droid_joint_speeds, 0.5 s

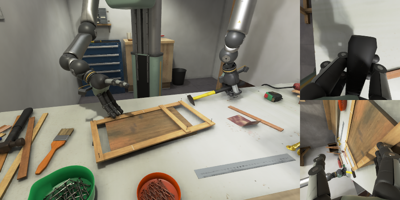R joints 22 -8 -31 50 -57 -11 167, 445 251 104, -2 91 -41, 1 -41 -91, 126, tips 0 -75 145, 23 74 146, 0 74 146, -23 74 147. L joints -42 88 -46 99 -23 -21 -46, -36 599 29, -34 20 -92, 76 64 -14, 0, tips 0 14 130, 23 41 106, 0 8 109, -23 40 106. Torso joints 870. Camera 838 638 371, -75 -48 -44, -54 84 -1

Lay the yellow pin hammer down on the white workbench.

[0.00, 0.00, 0.00, 0.00, 0.00, 0.00, 0.00, 0.00, 0.000, 0.000, 0.000, 0.000, 0.000, 0.000, 0.000, 0.000, 0.000, 0.000, 0.000, 0.000, -0.01, 0.01, -0.01, 0.00, 0.05, 0.02, -0.01, 0.96, 0.000, 0.001, 0.004, 0.000, -0.030, 0.039, 0.000, -0.028, 0.025, 0.000, -0.029, 0.036, 0.000]
